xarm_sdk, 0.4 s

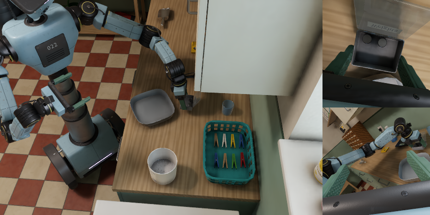R 422 -42 347, -7 100 -7, 91 3 -40, 110. L 566 386 57, 20 11 -97, 68 -73 6, 79. Camera 1263 -272 1207, -50 37 -78, 63 77 -4
right.set_servo_cartesian([422.1, -42.5, 347.4, -99.8, -65.9, 12.7])
right.set_gripper_position(850)
left.set_servo_cartesian([565.7, 385.7, 56.5, 176.4, -12.7, 44.0])
left.set_gripper_position(612)

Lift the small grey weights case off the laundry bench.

right.set_servo_cartesian([422.1, -42.6, 347.3, -99.8, -65.9, 12.7])
left.set_servo_cartesian([557.6, 365.0, 89.7, 171.5, 1.8, 53.4])
left.set_gripper_position(592)
